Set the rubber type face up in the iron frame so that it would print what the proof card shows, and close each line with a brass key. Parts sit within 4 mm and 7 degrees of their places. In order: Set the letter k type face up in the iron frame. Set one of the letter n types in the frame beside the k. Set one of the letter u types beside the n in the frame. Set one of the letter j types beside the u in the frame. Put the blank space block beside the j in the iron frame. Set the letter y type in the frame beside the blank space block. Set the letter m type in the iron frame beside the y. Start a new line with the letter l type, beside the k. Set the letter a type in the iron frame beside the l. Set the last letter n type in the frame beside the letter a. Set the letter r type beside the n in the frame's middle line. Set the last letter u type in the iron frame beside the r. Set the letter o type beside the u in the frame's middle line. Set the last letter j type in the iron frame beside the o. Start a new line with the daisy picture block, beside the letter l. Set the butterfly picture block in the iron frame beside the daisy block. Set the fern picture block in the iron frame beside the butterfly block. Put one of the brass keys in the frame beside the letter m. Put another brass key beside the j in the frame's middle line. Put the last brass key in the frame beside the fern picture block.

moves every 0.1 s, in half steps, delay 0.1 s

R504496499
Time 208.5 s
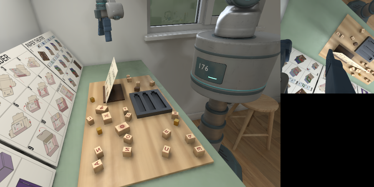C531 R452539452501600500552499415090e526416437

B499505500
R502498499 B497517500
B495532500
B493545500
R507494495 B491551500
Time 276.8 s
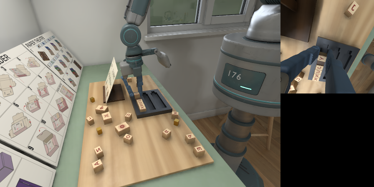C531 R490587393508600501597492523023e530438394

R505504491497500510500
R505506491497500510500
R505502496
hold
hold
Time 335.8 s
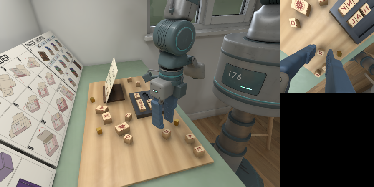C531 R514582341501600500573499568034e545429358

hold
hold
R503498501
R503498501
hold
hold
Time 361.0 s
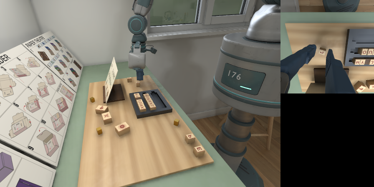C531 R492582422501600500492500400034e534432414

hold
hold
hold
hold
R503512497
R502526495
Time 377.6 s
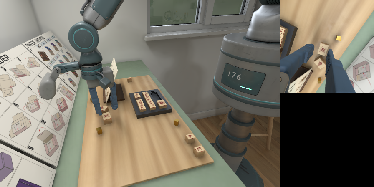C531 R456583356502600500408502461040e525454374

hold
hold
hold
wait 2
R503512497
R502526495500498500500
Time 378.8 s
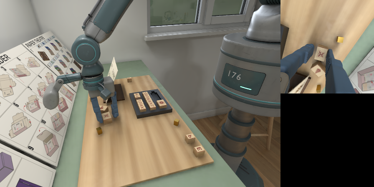C531 R456591356501600500408501461040e523460373

hold
hold
R502496499500500500480
hold
hold
hold
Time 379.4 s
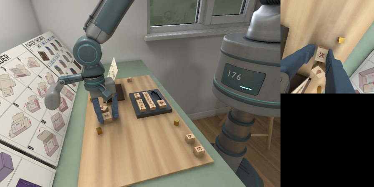C531 R457592356501600500408501461029e523460373

hold
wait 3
R504472500
R509448501500494500500
R527446502498466501500
R547462505498434501500
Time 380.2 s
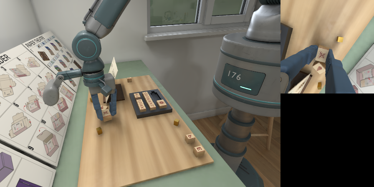C531 R458585356501600500410501456029e526452374

R562474510499416503500
R571482517499408503500
R575490522498406501500
R577494525497406499500
R576496530497406497500
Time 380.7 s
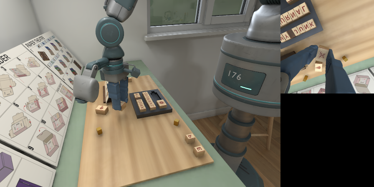C531 R475580360499600497472497404029e532437377

R575496532497404497500
R575498537497404499500
R574500539497406499500
R571500543499406496500
R568500546499404496500
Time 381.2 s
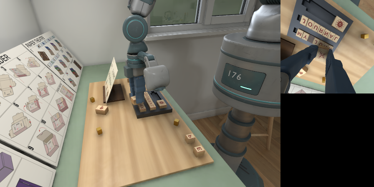C531 R495580370504600494557493418029e536430383

R565502549499404496500
R561502551500406496500
R555504551501408497500
R547506548501414497500
R534504536503432497500
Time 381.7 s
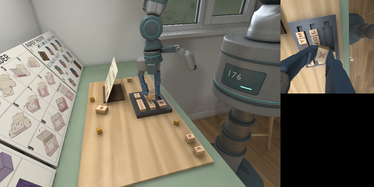C531 R511581384510600498599490493029e537427389

R520504524503452497500
R509502512502476499500
R504502505500492500500
hold
hold
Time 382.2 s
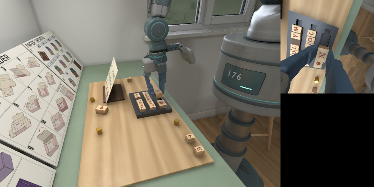C531 R514583388511599502597488523029e536427390

hold
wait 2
R504510499
R503522497
R503522497
R501512497
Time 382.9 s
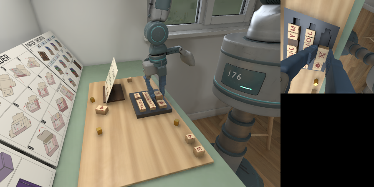C531 R514587388512599502597488523029e534431390

R499504496
R496504495501500502500
R500504494499500507500
R503504492498500512500
R504504490496500512500
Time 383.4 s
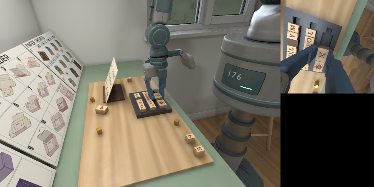C531 R514588387506600501597494523029e534431389

R507502491496498510500
R507502495499498507500
hold
R504498499
hold
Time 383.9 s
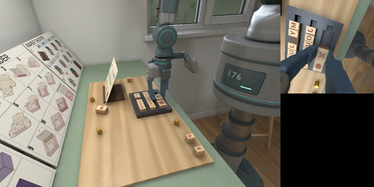C531 R515589386500600500597500523029e534430388

R504498499499500498510
R506498500499500498505
R509496501
hold
hold
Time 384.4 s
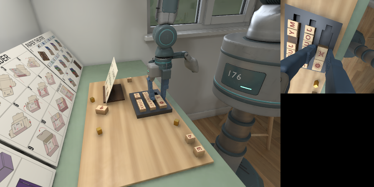C531 R515588386501600500597499523034e535430389

R502498499
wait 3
R499472498501500502500
R488450496501500502518
R453452484
R414470474
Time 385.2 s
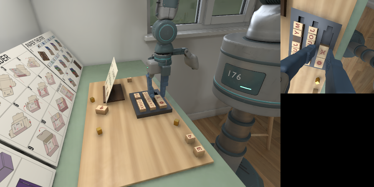C531 R513582386501600500597499523042e538425388

R390484467
R383492465500504500500
R383496465503518503500
R385500466508532503500
R388502467512542502500
